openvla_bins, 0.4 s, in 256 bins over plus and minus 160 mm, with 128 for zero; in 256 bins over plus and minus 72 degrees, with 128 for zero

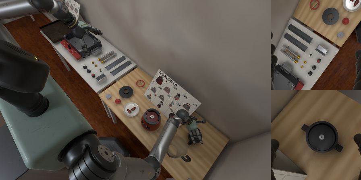R 434 270 967, 64 49 59, -13 83 -55, 123, tips 0 -71 145, 23 103 129, 0 70 147, -23 103 129. L -257 -289 834, 40 35 85, -32 92 -23, 126, tips 0 76 145, 23 -74 147, 0 -74 147, -23 -74 147. Base. Camera 1131, 0 -54 -84

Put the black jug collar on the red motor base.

148 159 150 129 131 134 251 128 128 128 128 128 128 128 128 128 128 128 128 128 128 128 128 128 128 255 128 128 128 128 128 128 128 128 128 128 128 128 128 128 128
